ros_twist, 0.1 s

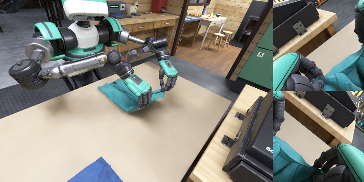R 656 -62 935, 6 15 -99, 98 19 9, 0, tips 18 47 121, 24 59 126, 3 56 125, -13 52 122, -28 54 109. L 658 88 936, 6 -16 -98, -98 18 -9, 0, tips 16 -49 121, 22 -60 126, 4 -56 125, -12 -52 122, -28 -53 109. Base. Camera 924 -430 1331, -51 61 -61, 71 69 9

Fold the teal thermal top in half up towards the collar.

right_twist: {linear: {x: -0.071, y: -0.006, z: 0.028}, angular: {x: 0.01, y: -0.12, z: 0.01}}
right_gripper: {position: 0.000}
right_thumb: {thumb_x: 0.000, thumb_y: 0.000, thumb_z: 0.000}
right_index: {index_x: 0.000, index_y: 0.000, index_z: 0.000}
right_middle: {middle_x: 0.000, middle_y: 0.000, middle_z: 0.000}
right_ring: {ring_x: 0.000, ring_y: 0.000, ring_z: 0.000}
right_little: {little_x: 0.000, little_y: 0.000, little_z: 0.000}
left_twist: {linear: {x: -0.070, y: 0.004, z: 0.039}, angular: {x: -0.03, y: -0.13, z: 0.01}}
left_gripper: {position: 0.000}
left_thumb: {thumb_x: 0.000, thumb_y: 0.000, thumb_z: 0.000}
left_index: {index_x: 0.000, index_y: 0.000, index_z: 0.000}
left_middle: {middle_x: 0.000, middle_y: 0.000, middle_z: 0.000}
left_ring: {ring_x: 0.000, ring_y: 0.000, ring_z: 0.000}
left_little: {little_x: 0.000, little_y: 0.000, little_z: 0.000}
cmd_vel: {linear: {x: 0.000, y: 0.000}, angular: {z: 0.00}}
